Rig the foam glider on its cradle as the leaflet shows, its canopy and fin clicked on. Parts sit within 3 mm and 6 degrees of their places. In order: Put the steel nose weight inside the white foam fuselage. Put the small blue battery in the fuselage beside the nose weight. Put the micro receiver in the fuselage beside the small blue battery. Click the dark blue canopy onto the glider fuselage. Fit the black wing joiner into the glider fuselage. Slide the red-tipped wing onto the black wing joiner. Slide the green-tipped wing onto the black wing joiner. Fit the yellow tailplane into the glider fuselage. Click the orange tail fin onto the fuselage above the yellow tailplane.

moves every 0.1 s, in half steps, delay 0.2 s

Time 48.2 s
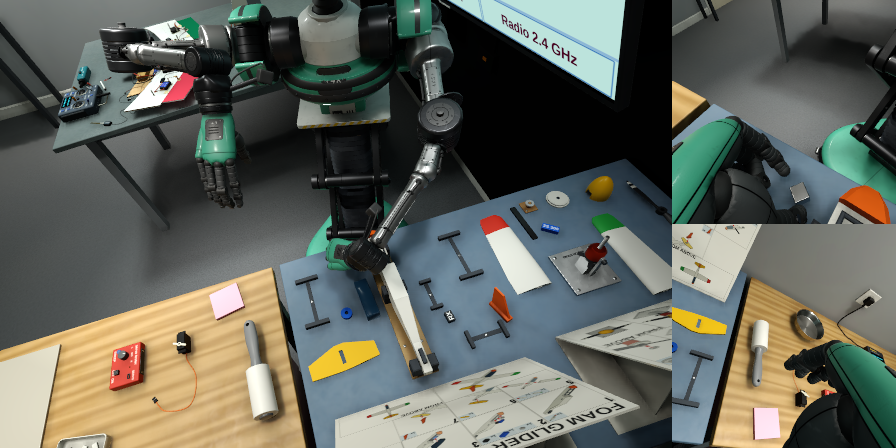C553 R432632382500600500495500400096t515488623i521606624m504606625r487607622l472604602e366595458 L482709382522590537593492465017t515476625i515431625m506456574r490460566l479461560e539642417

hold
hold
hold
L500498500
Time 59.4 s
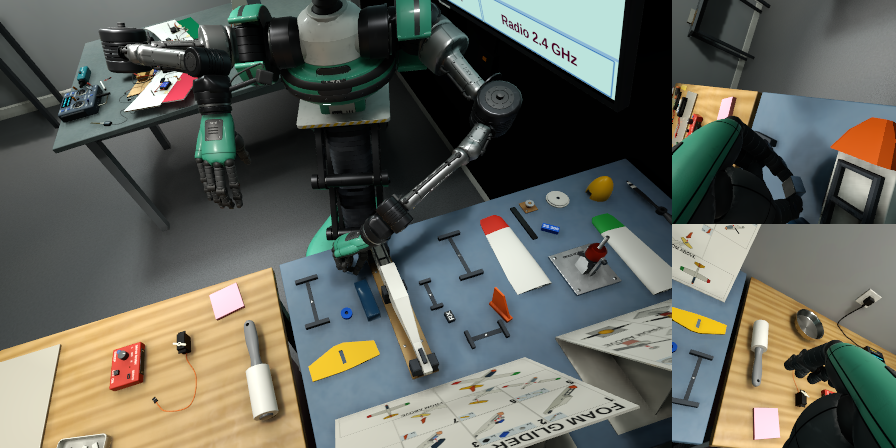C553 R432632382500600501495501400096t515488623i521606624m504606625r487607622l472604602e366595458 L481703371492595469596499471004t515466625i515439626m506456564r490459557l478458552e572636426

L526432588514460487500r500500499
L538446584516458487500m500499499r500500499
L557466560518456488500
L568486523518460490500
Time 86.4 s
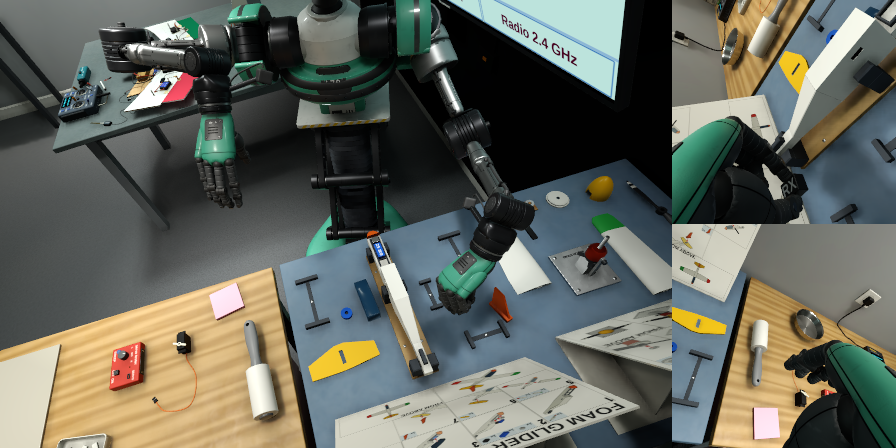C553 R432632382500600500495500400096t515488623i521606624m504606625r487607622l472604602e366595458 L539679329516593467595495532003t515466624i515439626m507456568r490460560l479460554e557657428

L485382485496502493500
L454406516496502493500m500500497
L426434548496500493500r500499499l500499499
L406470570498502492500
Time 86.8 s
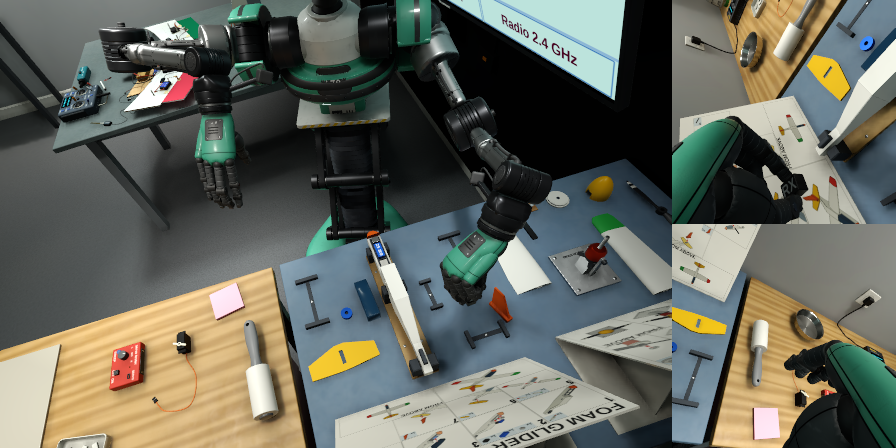C553 R432632382500600500495500400096t515488623i521606624m504606625r487607622l472604602e366595458 L535656326520591465595491531004t515466624i515439626m507456565r490459557l479459552e555645421

L402492581498502492500m500499499r499499499
L405514585498502492500
L410532586498500492500
L425556583499500494500
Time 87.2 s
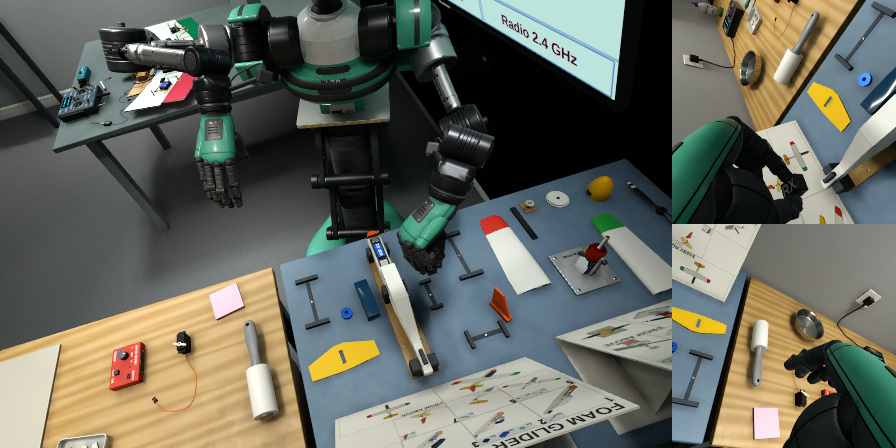C553 R432632382500600501495501400096t515488623i521606624m504606625r487607622l472604602e366595458 L517653341525589462594487531004t515466624i515439626m507455563r490458556l478458551e553654425

L441578580499502494500
L462598571499502496500e504574560
L474608563499502496500
L482608553499500496500
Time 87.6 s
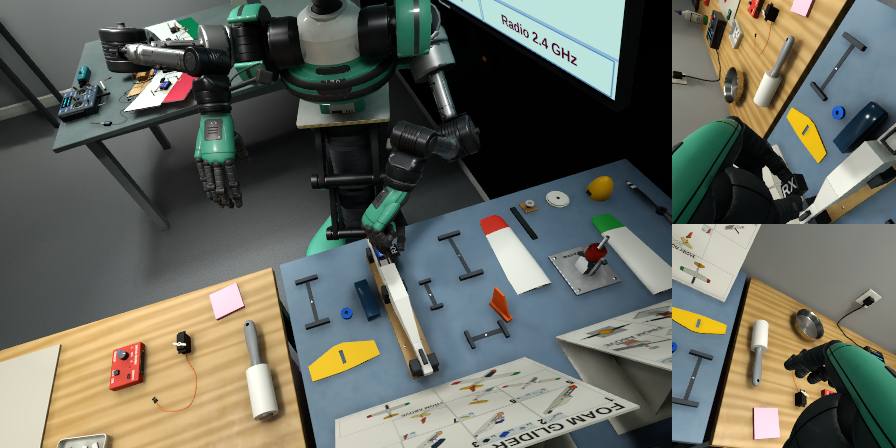C553 R432632382500600501495500400096t515488623i521606624m504606625r487607622l472604602e366595458 L505667357528587460594483530004t515466624i515439626m507455563r490458556l478458551e553668434

L486600542
L492582528500500498500
L495562517
L499534506
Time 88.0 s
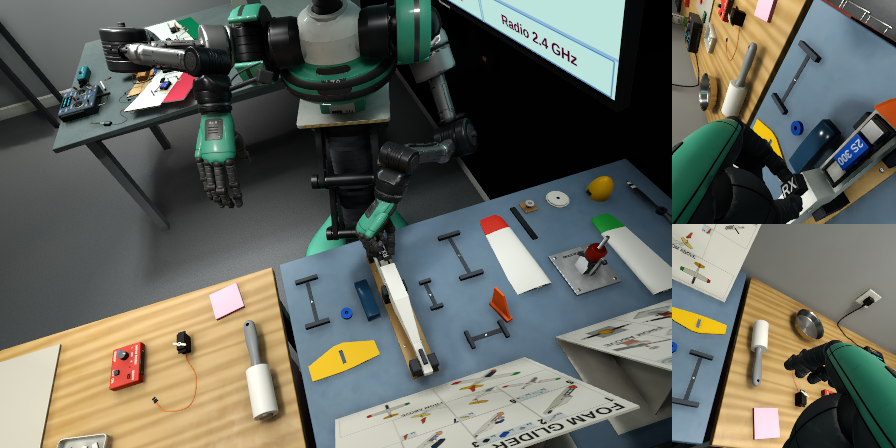C553 R432632382500600500495500400096t515488623i521606624m504606625r487607622l472604602e366595458 L502687365530586460593481530004t515466624i515439626m507455563r490458556l478458551e556678447

hold
hold
hold
L500508502496500501500
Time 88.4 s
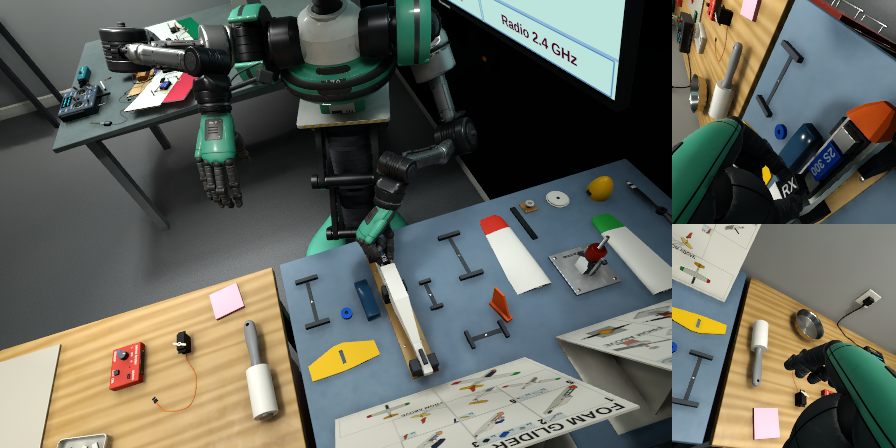C553 R432632382500600500495500400096t515488623i521606624m504606625r487607622l472604602e366595458 L502691366530586460593481530004t515466624i515439626m507455563r490458556l478458551e556679449

L498516502494498501500
L498518502
L498512500
L498506500
L496502503
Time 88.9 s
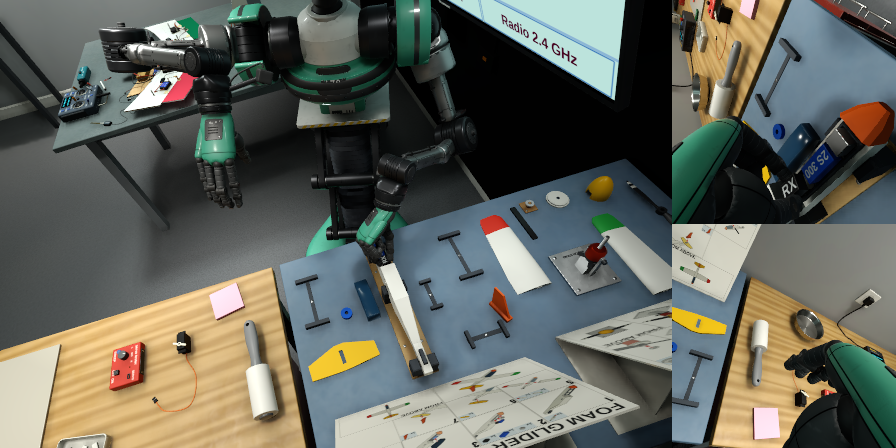C553 R432632382500600500495500400096t515488623i521606624m504606625r487607622l472604602e366595458 L501694366530585458593482532004t515466624i515439626m507455563r490458556l478458551e557681451

L495500503498500502500
L495500503501500506500
L500498502504500518500
L504500499508500527500
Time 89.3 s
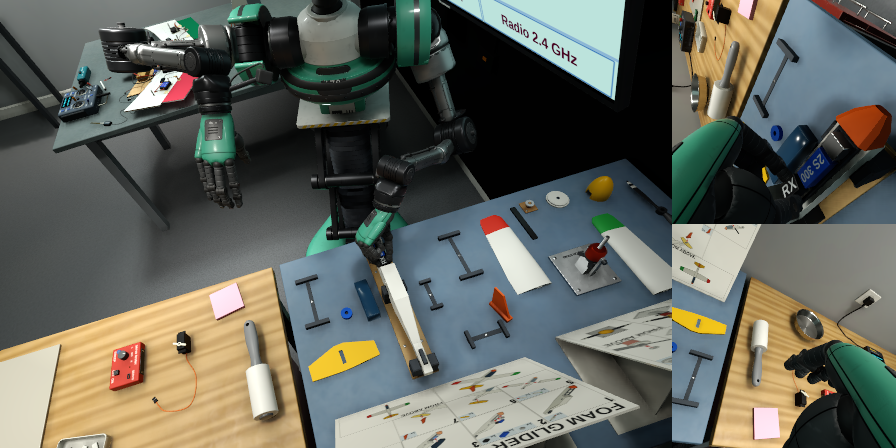C553 R432632382500600500495500400096t515488623i521606624m504606625r487607622l472604602e366595458 L501695367530585457593483532004t515466624i515439626m507455563r490458556l478458551e557681452

L508502498508500529500
L507504496507500523500
L506504499505500513500
L502504498
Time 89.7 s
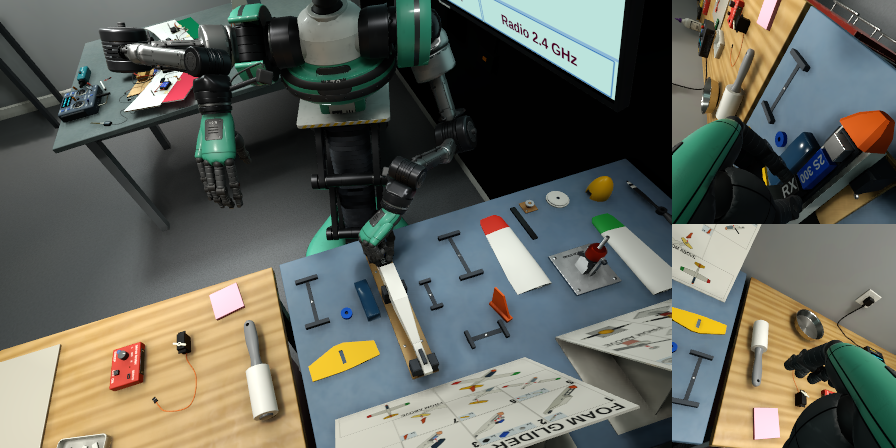C553 R432632382500600500495500400096t515488623i521606624m504606625r487607622l472604602e366595458 L501695367515591462595497531004t515466625i515439626m507455563r490458556l478458551e558682455

hold
L500500500
hold
hold
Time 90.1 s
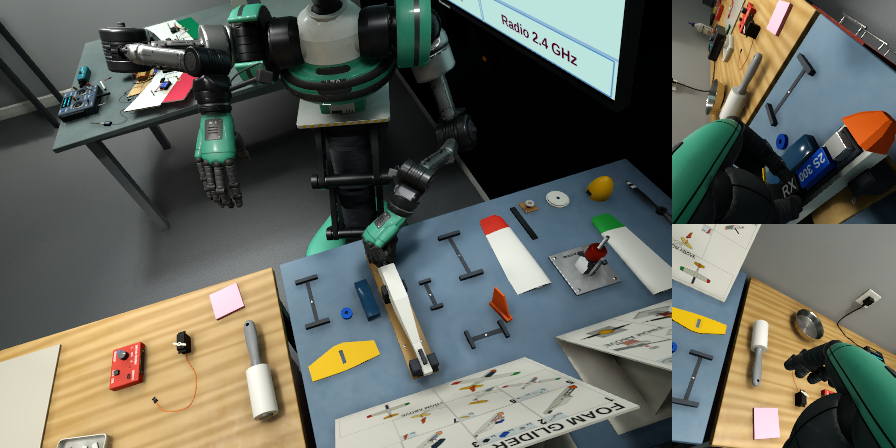C553 R432632382500600500495500400096t515488623i521606624m504606625r487607622l472604602e366595458 L501696367511592463595501531004t515466625i515439626m507455563r490458556l478458551e558683455

Lt501496499i501504499
Lt500501500i500501500
Li500499500
Lt500501500i500498500
Lt500502500i499498500
Lt500503500i499497500
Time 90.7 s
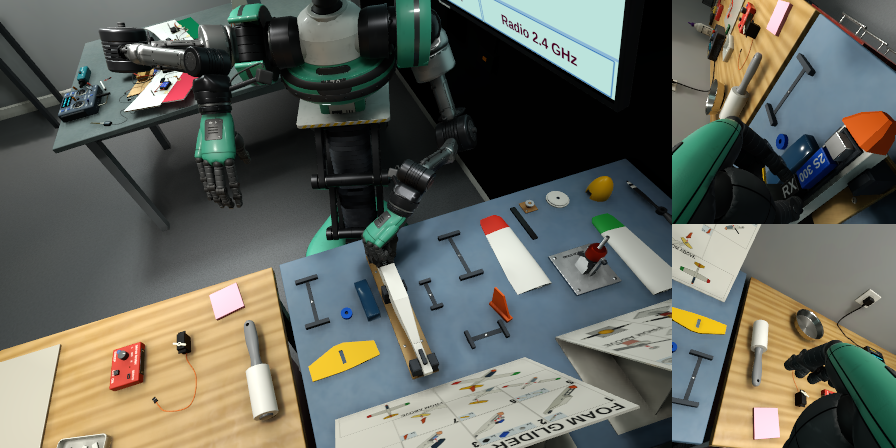C553 R432632382500600500495500400096t515488623i521606624m504606625r487607622l472604602e366595458 L501696367512592463595500531006t514468625i515438626m507455563r490458556l478458551e558683455

Lt501507500i500495500m500500502r500500503l501502502
Lt501505500m500501507r500501504l501503503
Lm499500505r501503504l500502505
Lm500500503r500501505
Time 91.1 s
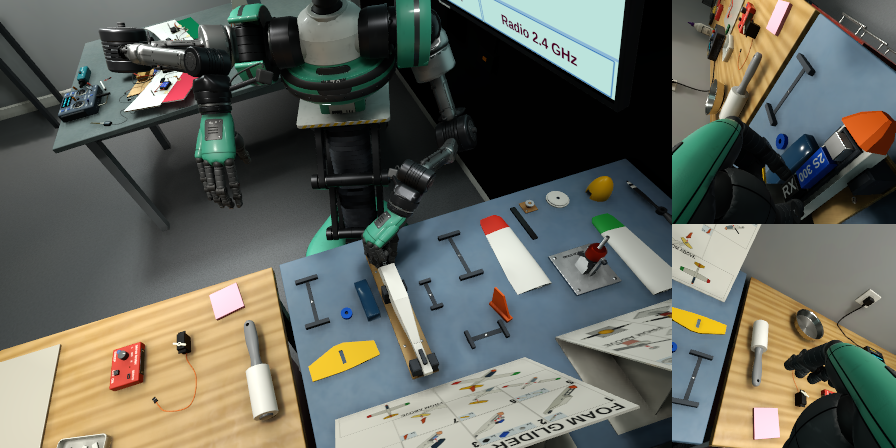C553 R432632382500600500495500400096t515488623i521606624m504606625r487607622l472604602e366595458 L501696367512592463595500531013t515473625i515433626m507455564r490458558l479460552e558683455

Lm500500502r500500504
Lm500499503r500499503l501500502
L500486500i500501500m500500502r500500502
L500460500m500500502r500500502l501500502
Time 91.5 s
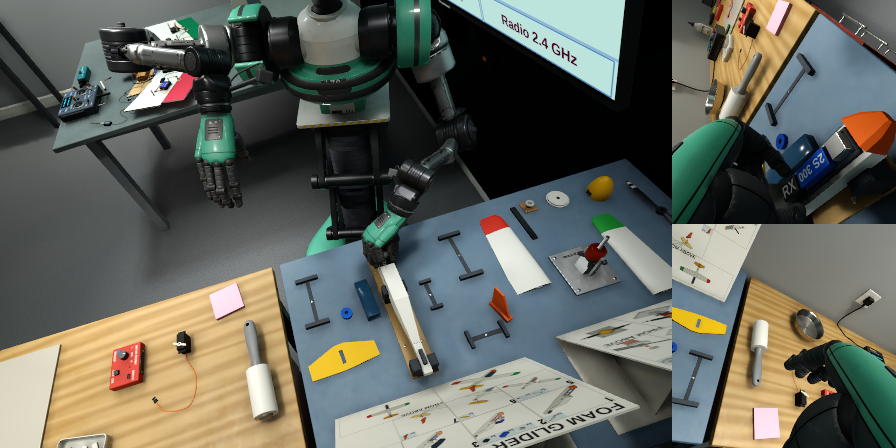C553 R432632382500600500495500400096t515488623i521606624m504606625r487607622l472604602e366595458 L502696367512592463595500531016t515474625i515431626m507456570r490460564l478461557e558683455

L500440500m500500502l500500502e493490477
L500438502
L500454502m500500502
L502476500
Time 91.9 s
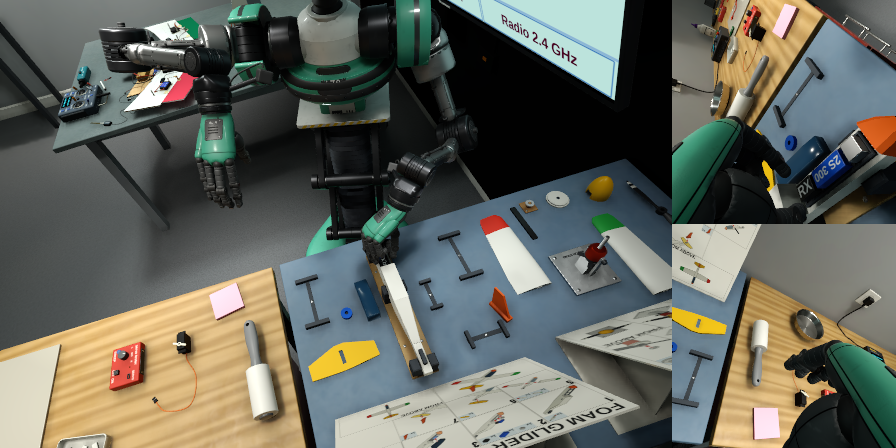C553 R432632382500600500495500400096t515488623i521606624m504606625r487607622l472604602e366595458 L501688367512592463595501531015t515475625i515432626m507456572r490460566l479461559e557681451

hold
L500500500
hold
hold
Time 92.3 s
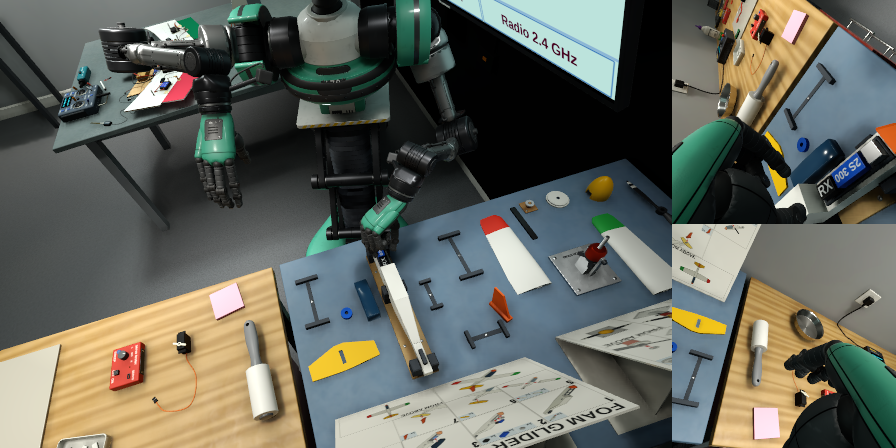C553 R432632382500600500495500400096t515488623i521606624m504606625r487607622l472604602e366595458 L502683367512592463595501531015t515475625i515432626m507456574r490460566l478461559e557680450

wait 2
R506502501501500496500
R516506501504500491500
R529512502509500482500
R541516502513500475500
R552518504515500466500e506506489
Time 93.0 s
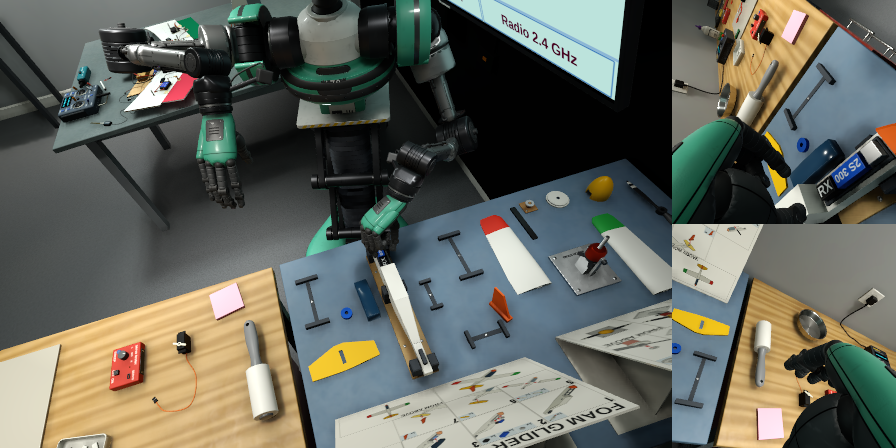C553 R434633382504600502495502400096t515488623i521606624m504606625r487607622l472604602e366595457 L501683367512592463595501531015t515475625i515432626m507456574r490460566l478461559e557680450

R564516503520502459500e507504486
R575514505524504450500e509510482
R582508503529508443500e508518478
R588500500531512434500e508522478
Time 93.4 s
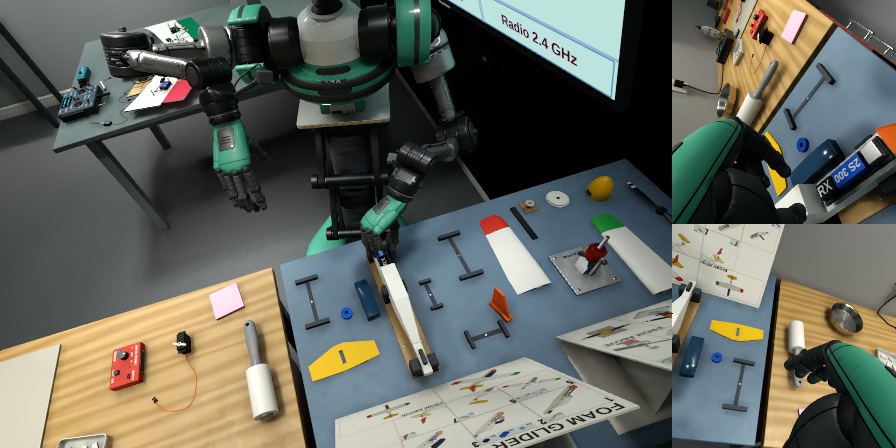C553 R446636383528595514496515401096t515488623i521606624m504606625r487607622l472604602e368597454 L501683367512592463595501531015t515475625i515432626m507456574r490460566l478461559e557680450

R593488493536518429500e509524476
R591476485541524422500e513526473
R586466472549530419500e513528473
R574456454554538413500e513534473
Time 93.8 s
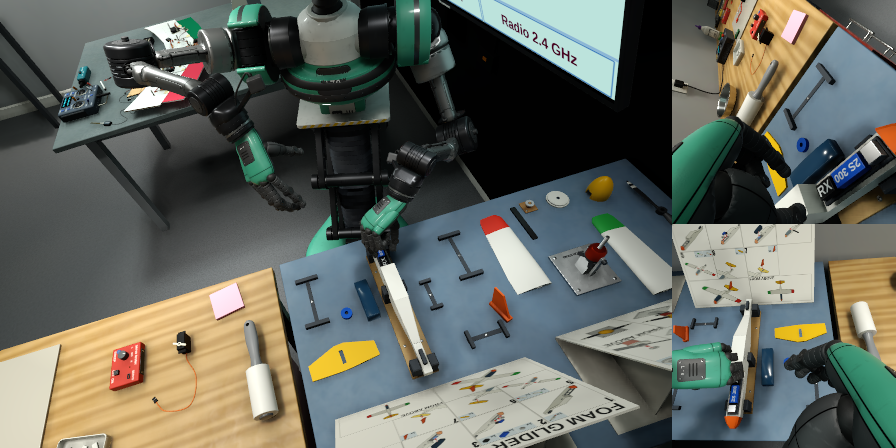C553 R466635383568568528499538408096t515488623i521606624m504606625r487607622l472604602e370601449 L501683367512592463595500531015t515475625i515432626m507456574r490460566l478461559e557680450

R558450435559546410500e516538470
R537454411565552409500e516542470
R512464389569560408500e519542472
R485478368575568407500e519548474
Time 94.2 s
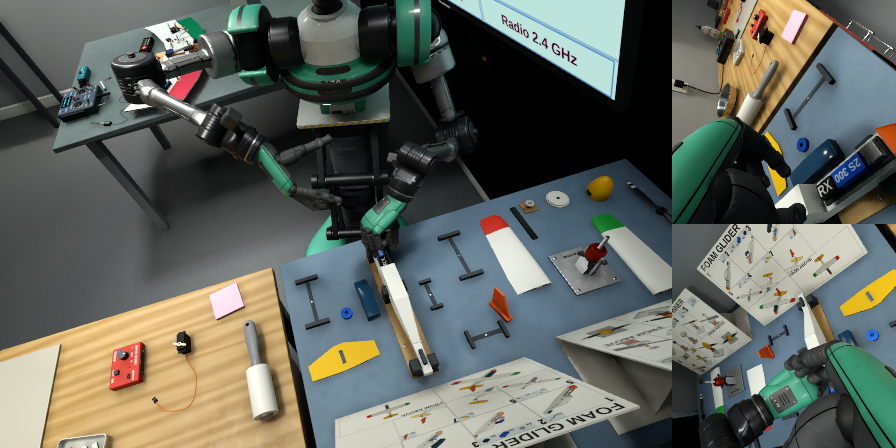C553 R481624373598507518509568427096t515488623i521606624m504606625r487607622l472604602e373608443 L502683367512592463595501531015t515475625i515432626m507456574r490460566l478461559e557680450

R460494357579574406500e523548473
R446508358581576406500
R442516375578576410500
R445516401574574413500e535522472
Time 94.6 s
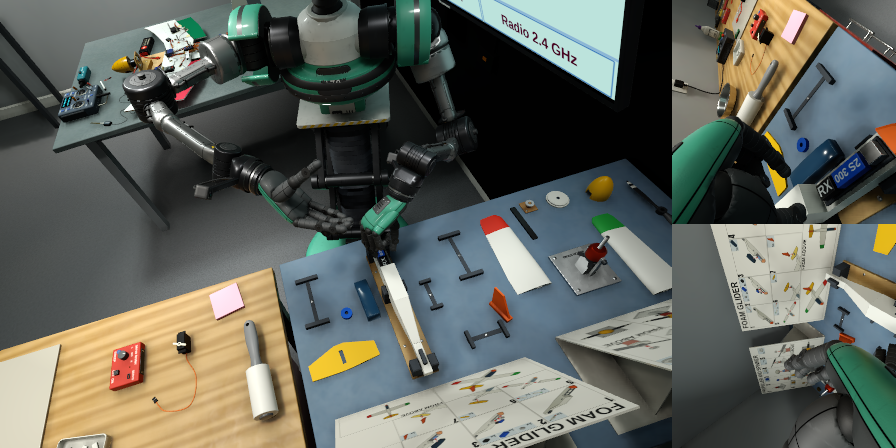C553 R476618344579451462532585457096t515488623i521606624m504606625r487607622l472604602e378617437 L501683367512592463595501531015t515475625i515432626m507456574r490460566l478461559e557680450

R452516428569570418500
R462530455568568425500
R467542478567566429500
R469560496568566435500
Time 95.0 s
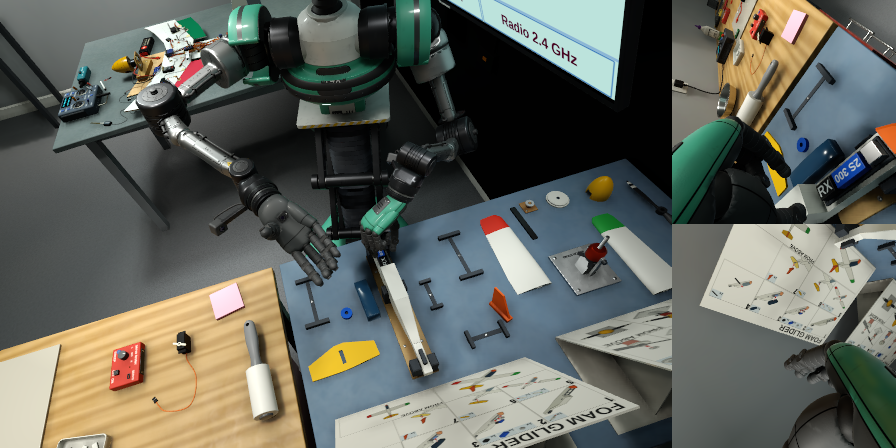C553 R463622324516454413564572473096t515488623i521606624m504606625r487607622l472604602e385621432 L501683367512592463595500531015t515475625i515432626m507456574r490460566l478461559e557680450

R464576505572564444500e544514477
R460582506575556458500e545516479
R458584507576540470500e538520484
R465580509571522477500e534524487
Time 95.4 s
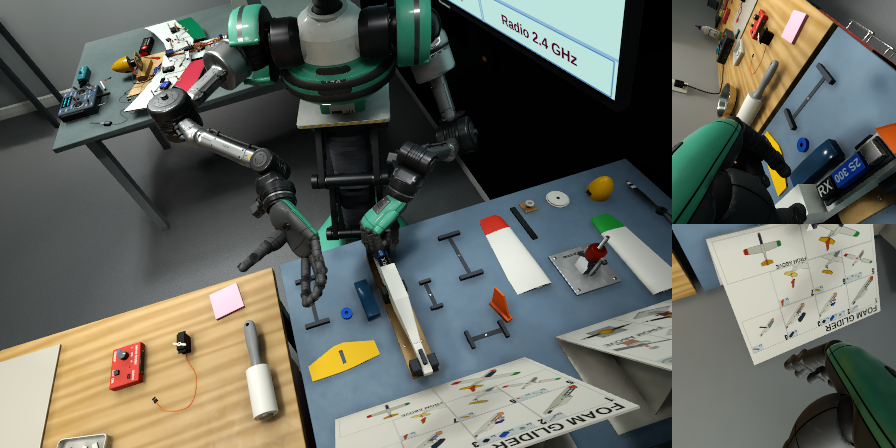C553 R454636322463503407578555470096t515488623i521606624m504606625r487607622l472604602e393623427 L502683367512592463595501531015t515475625i515432626m507456574r490460566l478461559e557680450

R477574515569506478500e531524490
R492568522564496475500e531522490
R504560530559490471500e527522492
R517552535555484468500
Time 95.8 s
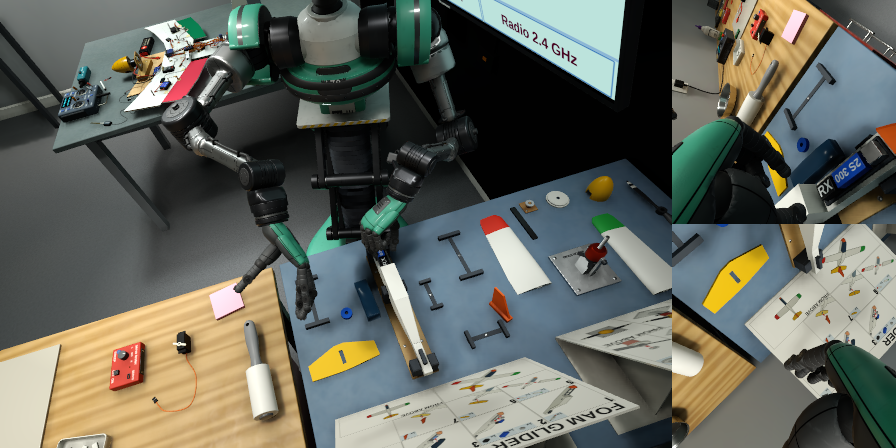C553 R447654325456552427584552486096t515488623i521606624m504606625r487607622l472604602e399628425 L501683367512592463595501531015t515475625i515432626m507456574r490460566l478461559e557680450

R524542536548482466500
R526532537541480463500
R528522535535480464500
R527514531528482466500
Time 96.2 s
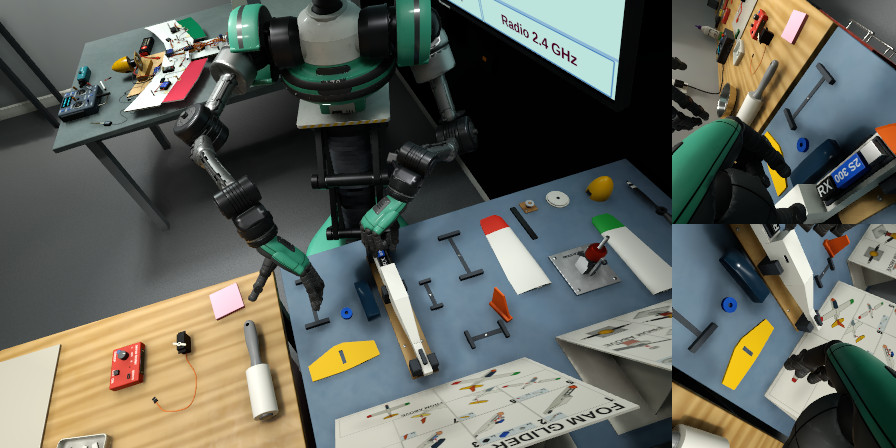C553 R452665333478583448594532512096t515488623i521606624m504606625r487607622l472604602e404632424 L502683367512592463595501531015t515475625i515432626m507456574r490460566l478461559e557680450

R526510527522484467500
R521504524519486472500
R516500519514488477500
R513500514510492482500
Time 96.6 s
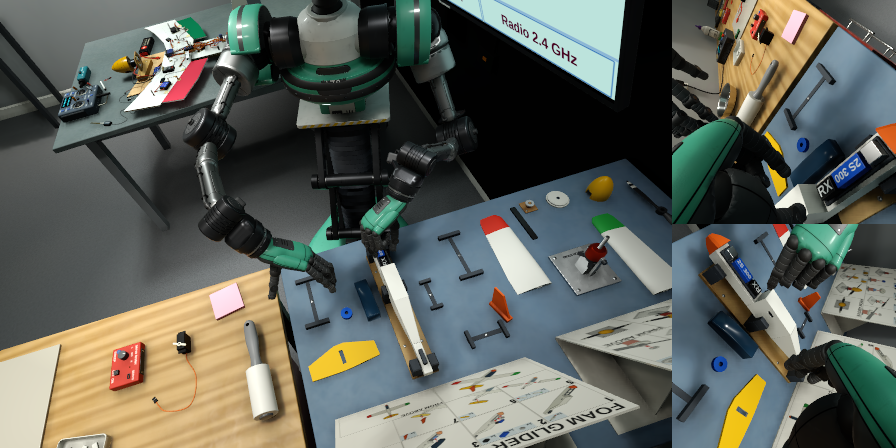C553 R458669340505593463596505527096t515488623i521606624m504606625r487607622l472604602e407635424 L502683367512592463595501531015t515475625i515432626m507456574r490460566l478461559e557680450

R508500509505496487500
R505498505503498493500
R500498502502498498500
hold
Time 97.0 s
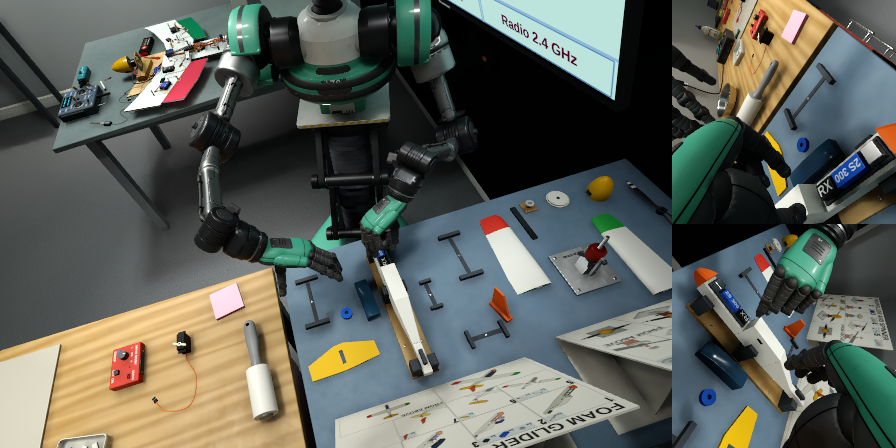C553 R461669342518594469594492532096t515488623i521606624m504606625r487607622l472604602e408636424 L502683367512592463595501531015t515475625i515432626m507456574r490460566l478461559e557680450

hold
R500500500
hold
hold
Ri501500500m501500500r500484501l500495502
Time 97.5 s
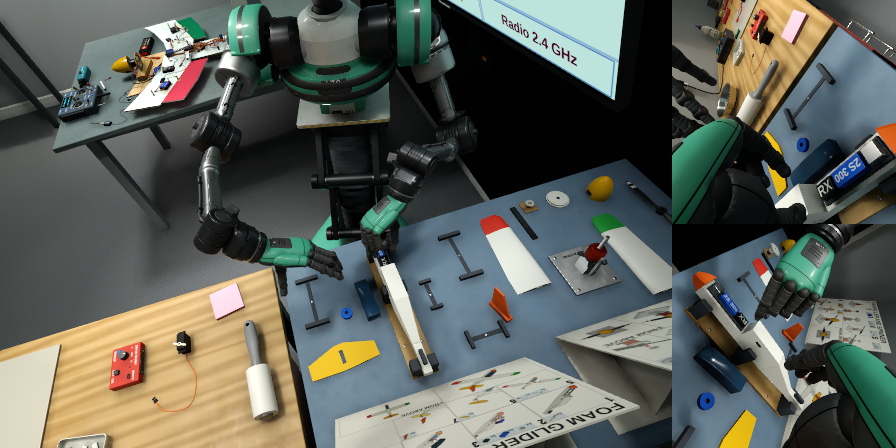C553 R461669342519594470594492533096t515488623i521606624m504606625r487607622l472604602e409636424 L501683367512592463595501531015t515475625i515432626m507456574r490460566l478461559e557680450

Ri502500500r500456492l502471507
Ri502500500m502500500r502438465l506442491
Rr503453448l507442463
Rr502480458l505469455
Rr501497481l501493468
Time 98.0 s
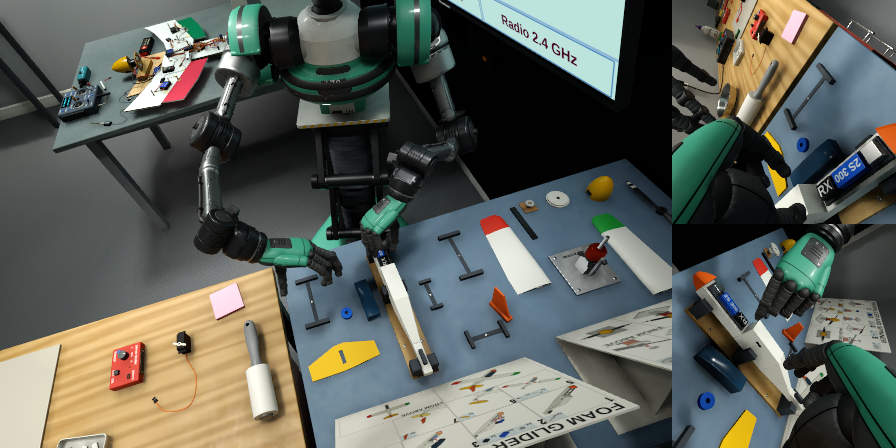C553 R461669342519594470594492533096t515488623i523606624m506606625r489549600l476556603e409636424 L501683367512592463595501531015t515475625i515432626m507456574r490460566l478461559e557680450

Rl500500490
R502500502t500501500i500495501m500498500r500501496l500500495 L502498502
R515512501t500507501i500490501m500493500 L515490505
R533530503t500511501i501486501m500488500 L535480509502500502500
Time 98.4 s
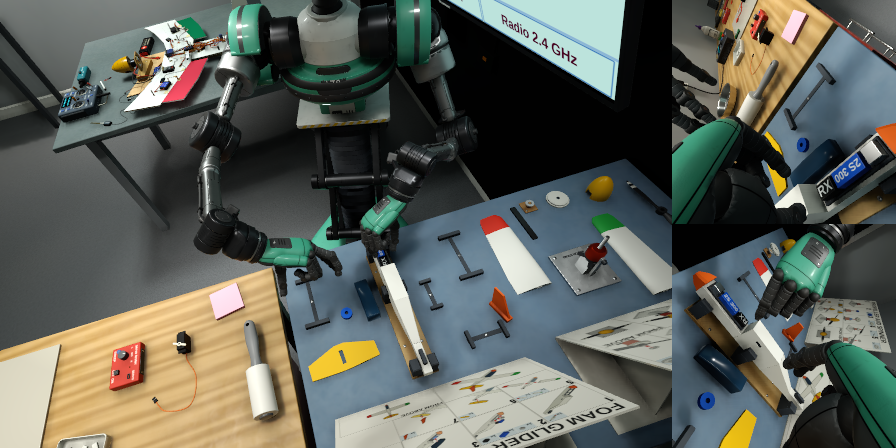C553 R461669342519594470594492533096t515488623i523605624m506606625r490539570l479538562e409636424 L501683367512592463595501531015t515475625i515432626m507456574r490460566l478461559e557680450

R556552505t500514501i501488500m500488500r500500499 L564484515507502503500
R575568505t500512500i500489500m500488500 L590498522513502505500
R581576506t500512500i500489500m500488500 L610514526520502506500
R577576507t500513500i500489500m500488500 L618520529522502508500e546494533
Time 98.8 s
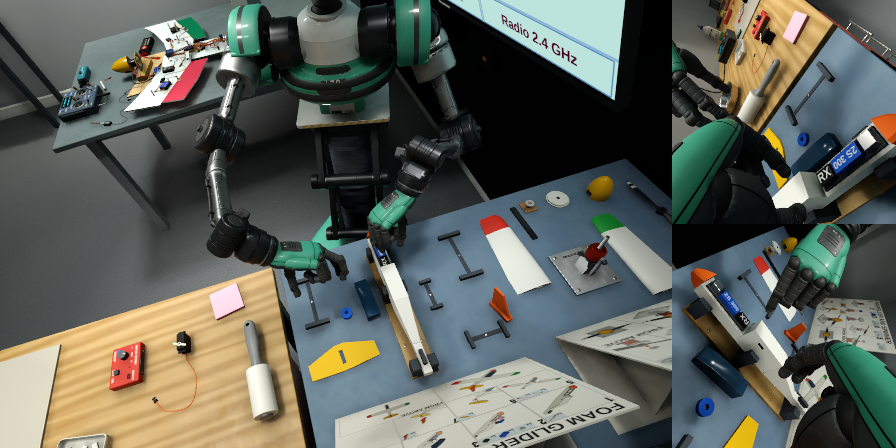C553 R469676343519594470594492533075t515501624i524589626m506593625r490540566l478539560e415640423 L510681369510593466595501530015t515475625i515432626m507456574r490460566l478461559e564679453

R558568506t500511500i500496500m500489500 L622522528526502507500e541492528
R540556504t500504500i500496500m500495500 L620522528528502508500
R519534502498502500500t500503500m500496500 L620522526530500508500
R506514501t500508499i499494499m500495499r500500499 L620524526530502508500e547470511
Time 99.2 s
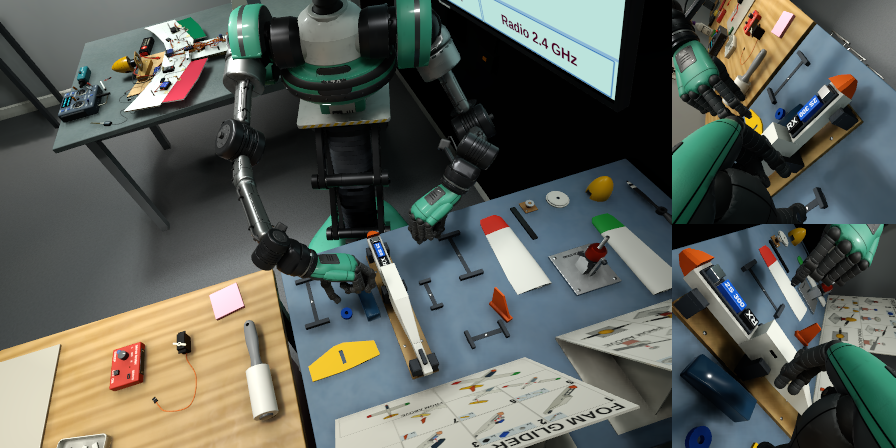C553 R483691344519594470594492533049t515515624i524579626m506579625r490540566l478539560e424643424 L534685375505598481596501530015t515475625i515432626m507456574r490460566l478461559e572677459

Rt500499500i500499500m500499500r500500501 L620524526532502508500e559454510
Rt500499500r500500501 L620524526532502508500e569440508
L620524526530502508500e568430504
R500500500 L620526526528502508500e559430498
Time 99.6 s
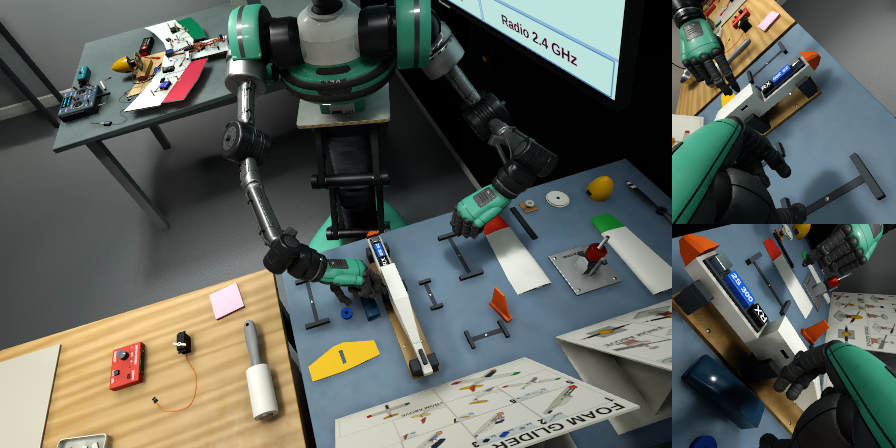C553 R484694344518594470594492532042t515518624i523575625m506576625r490540566l478539560e425644424 L558690381498600502596501529015t515475625i515432626m507456574r490460566l478461559e584669461

Rr500500499 L620524526526502509500e540436488
L620526528526502507500e526442476
L614526526522500506500e512454467
L605528523517500503500
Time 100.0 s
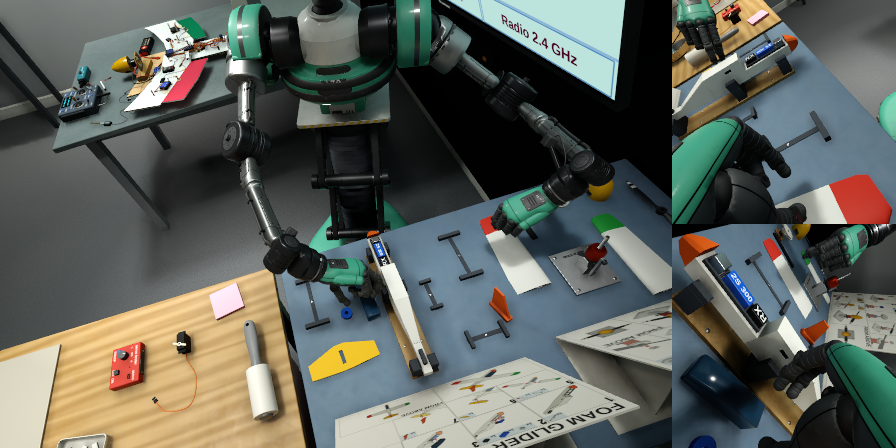C553 R484694344518594470594492532045t515517624i524576626m506577625r490540566l478539560e425644424 L582695387492597521596502528015t515475625i515432626m507456574r490460566l478461559e593656459

L579532518513500501500
L554532513
L526524507
L509512502
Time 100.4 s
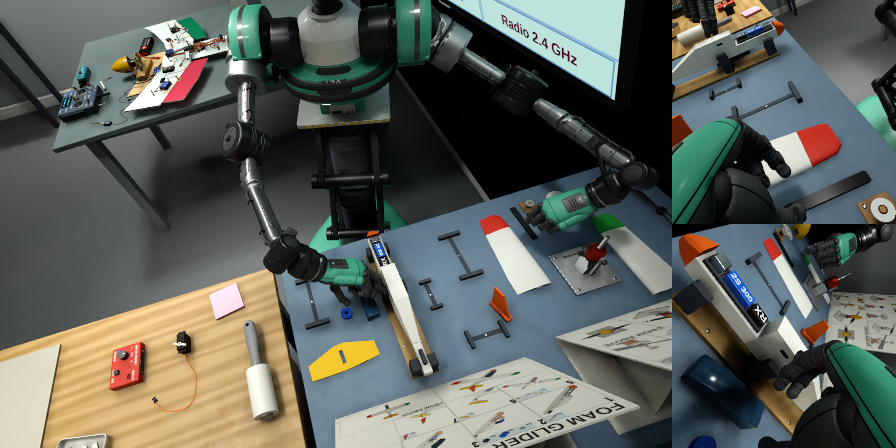C553 R484694344518594470594492532045t515517624i524576626m506577625r490540566l478539560e425645424 L601701392489594532596502528015t515475625i515432626m507456574r490460566l478461559e591650451

hold
hold
hold
L500498500
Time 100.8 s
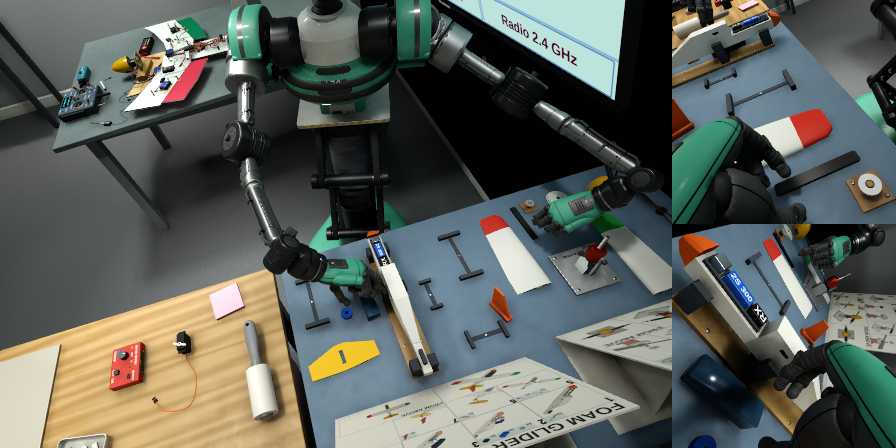C553 R484694344518594470594492532045t515517624i524576626m506577625r490540566l478539560e425644424 L603703392490594532596501528015t515475625i515432626m507456574r490460566l478461559e591650450

hold
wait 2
R477488499
R452476496e461492500
R420474500498500500500e433500502 L498498500
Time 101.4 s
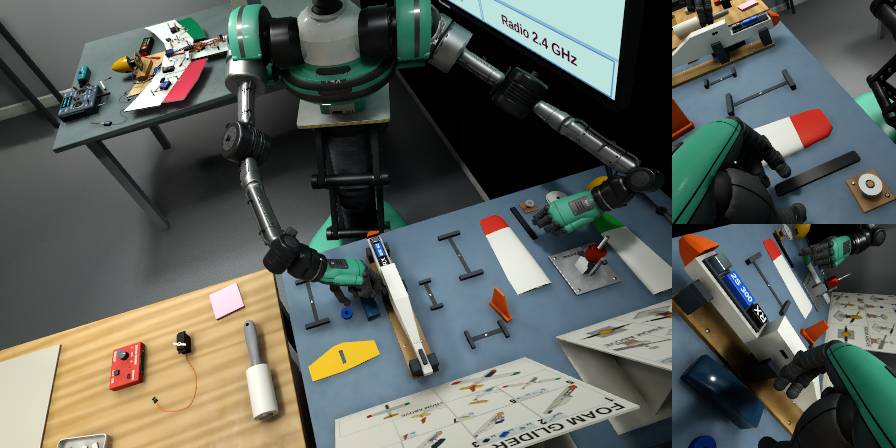C553 R483693344518594470594492532045t515517624i524576626m506577625r490540566l478539560e424645424 L603703392490594532596500528015t515475625i515432626m507456574r490460566l478461559e591650450

R406484507498498500500e419508515
R406524528496498503500
R428556539
R494570540
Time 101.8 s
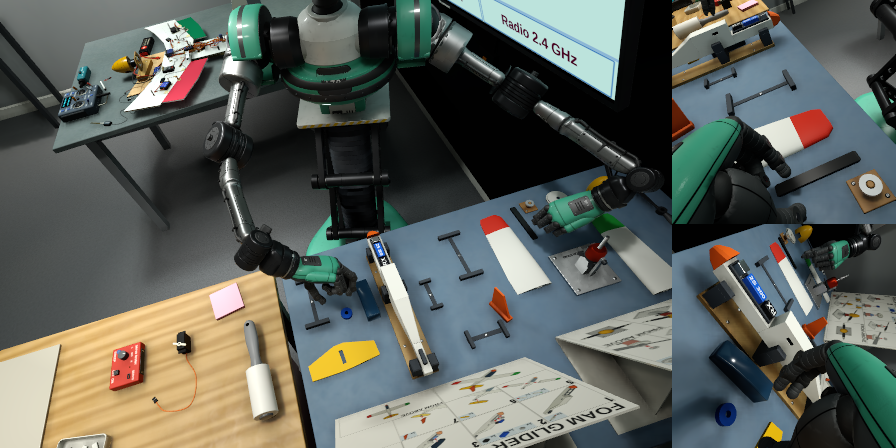C553 R466691345518593468594494533045t515517624i524576626m506577625r490540566l478539560e408647427 L603703392490594532596500528015t515475625i515432626m507456574r490460566l478461559e591650450

R561556528502500498500
R605538515504500497500
R609528504506502499500
R587524498
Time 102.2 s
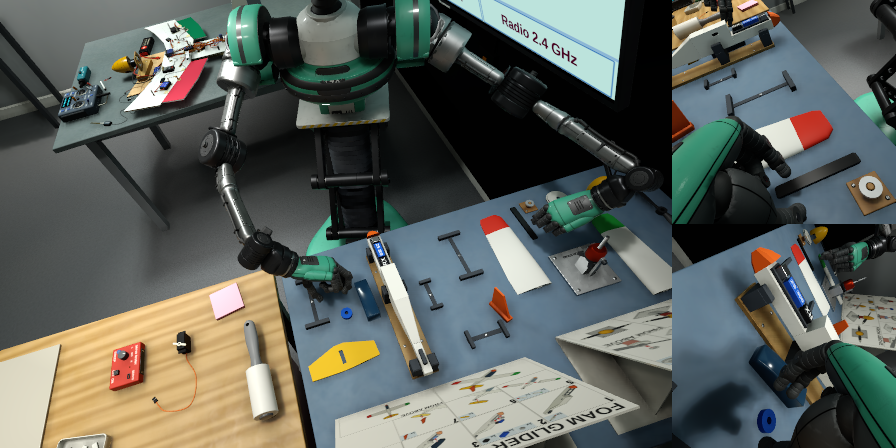C553 R473703352518593469594493533045t515517624i524576626m506577625r490540566l478539559e409654430 L603703392490594532596500528015t515475625i515432626m507456574r490460566l478461559e591650450

R559528500
R529528500
R514532499
Rm500507503
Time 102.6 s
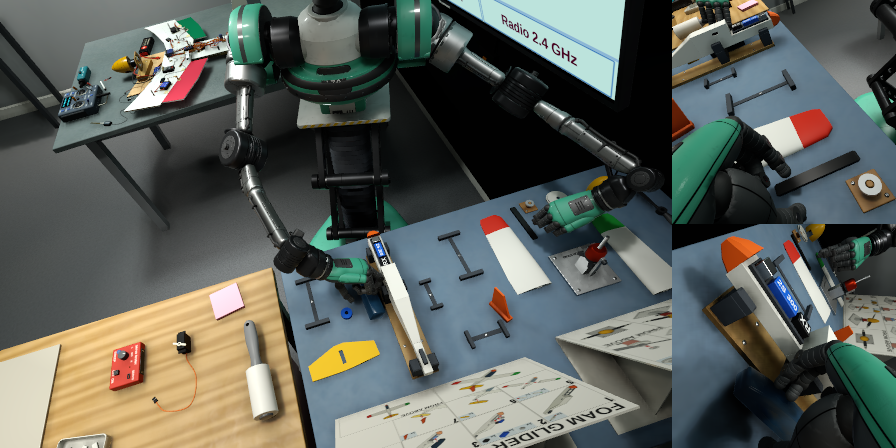C553 R486706352519593470594491533042t515517624i524577626m506570623r490540566l478539559e420654428 L603703393490594532596500527015t515475625i515432626m507456574r490460566l478461559e591650450

Rm500510504
R505528497m500512504
Rm500515505
Ri500502500m500516505
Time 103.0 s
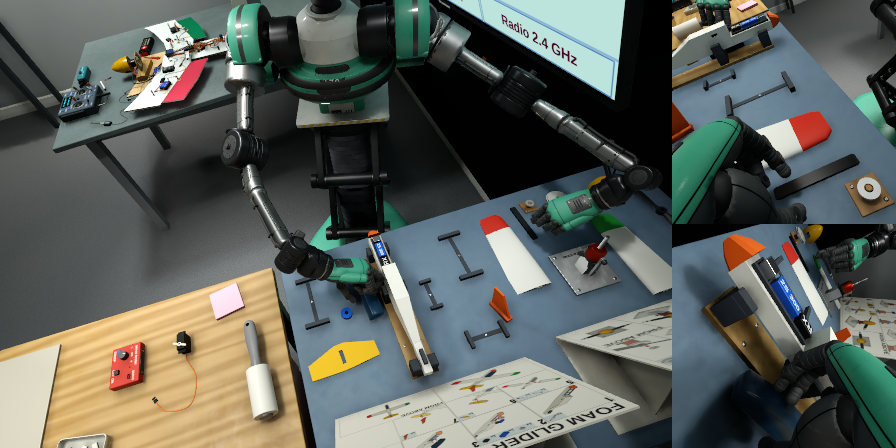C553 R487707352521593469594490533040t515517624i523575625m506568622r490540566l478539559e420654428 L602703393490594532596500527015t515475625i515432626m507456574r490460566l478461559e591650450

R505522497t500499500i500504500m500520505
R505514497m500522505
R507506496i501504500m500524505
R510496498i501503500m500525505
R510488498m500526505
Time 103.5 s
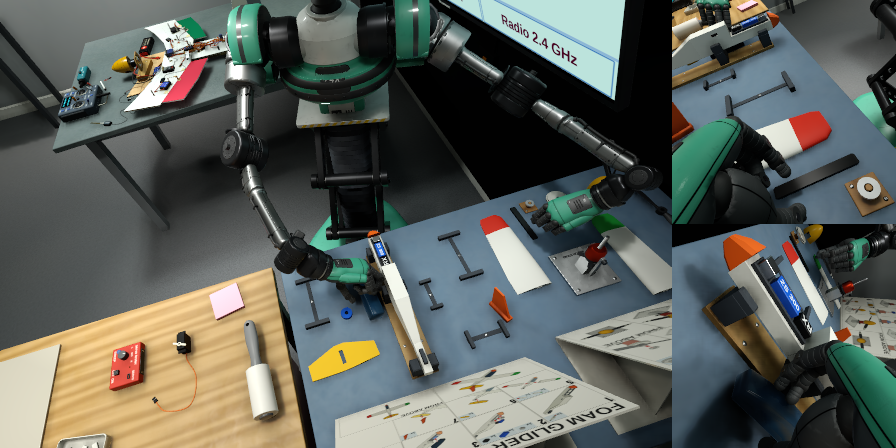C553 R486706351520593470594490533043t515516624i523578625m506570622r490540566l478539559e420654428 L602703393490594532596500527015t515475625i515432626m507456574r490460566l478461559e591650450

R510484498i500499500m499525504
R512482498m498518501
hold
Rm496514499
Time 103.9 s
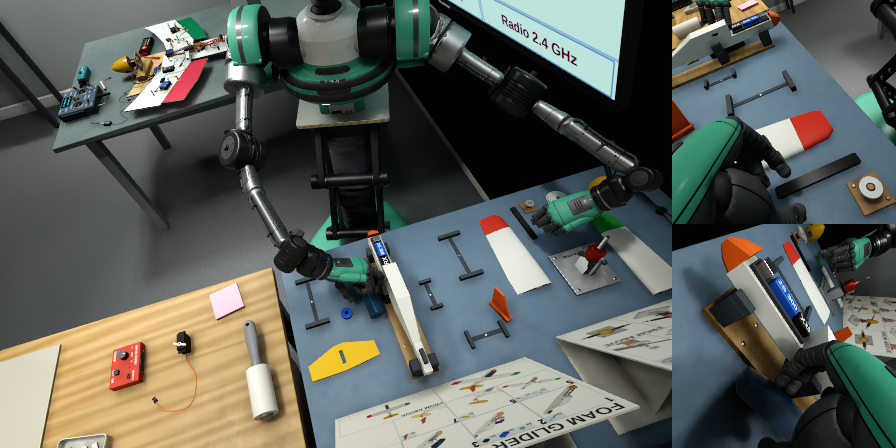C553 R486705352518594471594492533050t515516624i524579625m509582628r490540566l478539559e419653428 L603703392490594532596500528015t515475625i515432626m507456574r490460566l478461559e591650450

Rm496513499
Rm495511499
Rm495510499
R510490498499502496500m494509499
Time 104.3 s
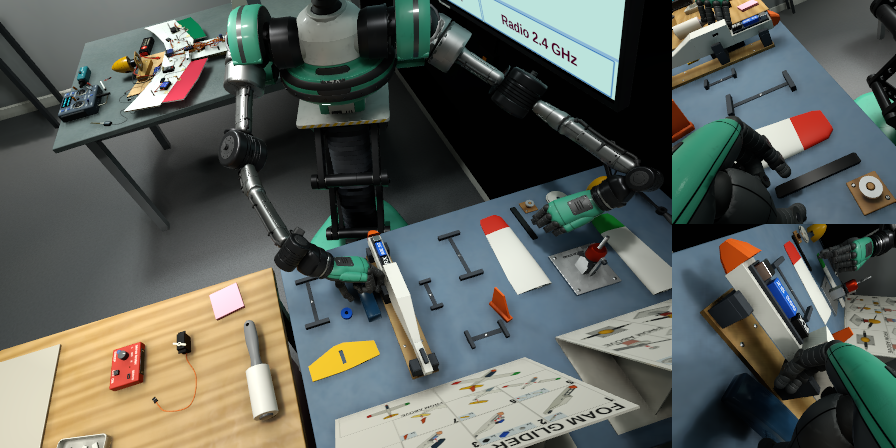C553 R486705352517594471594493533050t515516624i524578625m508583627r490540566l478539559e419653428 L603703392490594532596500528015t515475625i515432626m507456574r490460566l478461559e591650450

R504494501m494509499e490498500
R499498504501500494500m495508499e483502506
R502500508501500494500m496506499
R506502509501500494500
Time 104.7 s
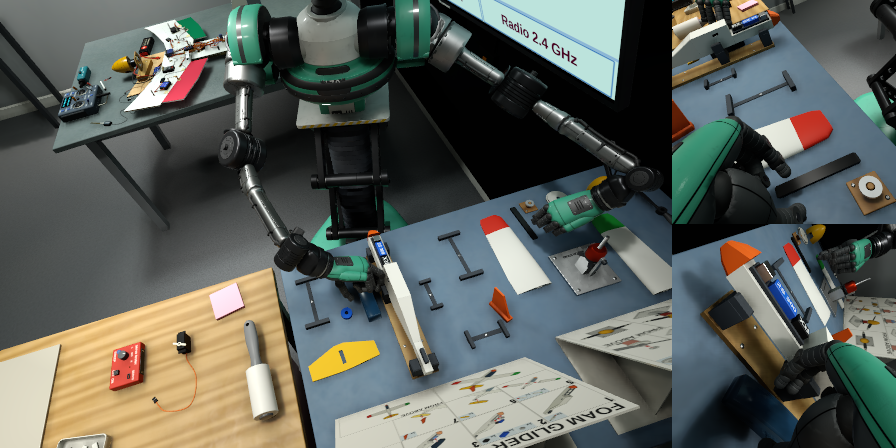C553 R486705352518594471594492533050t515516624i524578625m506583626r490540566l478539559e418653428 L603703392490594532596500528015t515475625i515432626m507456574r490460566l478461559e591650450

Rm498504500
R505498505m499503500
hold
R505498503m501502501 L502500502
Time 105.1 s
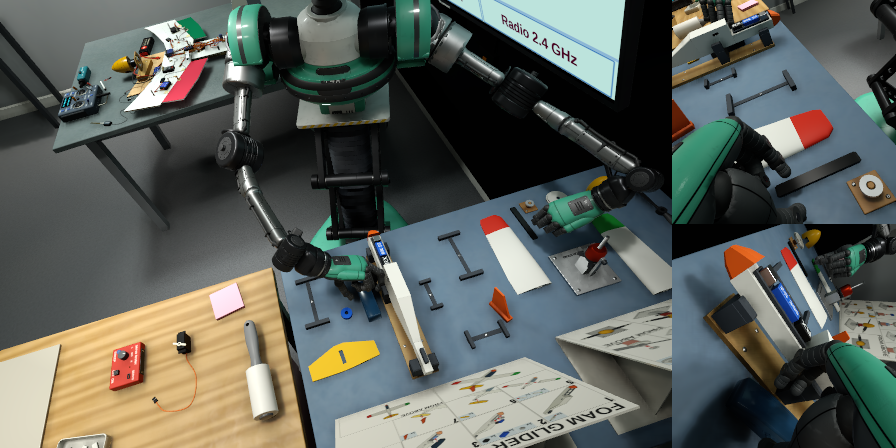C553 R486705353522593471594489533050t515516624i524578625m503582625r490540566l478539559e416655429 L603703392490594533596500528015t515475625i515432626m507456574r490460566l478461559e591650450

Rm501501501
Rt500502500i500497500m503497500
R503500505m503495499
R501500506t501514498i499493499m503493498r500500499l501501499
